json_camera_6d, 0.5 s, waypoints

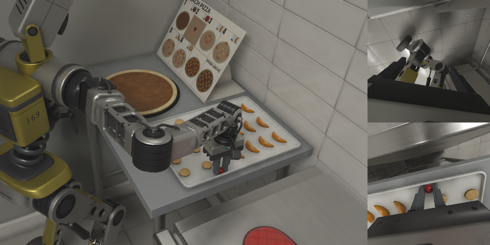R 111 141 1201, -4 79 61, -88 26 -40, 21. L -495 41 1601, 13 87 47, 99 -14 0, 110. Base. Camera 1722, 4 -79 -62
{"right": {"position": [0.111, 0.141, 1.201], "rotation": [0.473, 0.557, -0.683, -0.880, 0.263, -0.395], "gripper": 0.021}, "left": {"position": [-0.495, 0.041, 1.601], "rotation": [-0.062, -0.464, 0.883, 0.990, -0.141, -0.004], "gripper": 0.110}, "base": [0.000, 0.000, 0.000]}

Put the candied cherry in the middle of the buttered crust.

{"right": {"position": [0.103, 0.097, 1.192], "rotation": [0.472, 0.560, -0.681, -0.880, 0.258, -0.399], "gripper": 0.018}, "left": {"position": [-0.495, 0.041, 1.601], "rotation": [-0.056, -0.466, 0.883, 0.990, -0.142, -0.012], "gripper": 0.110}, "base": [0.000, 0.000, 0.000]}
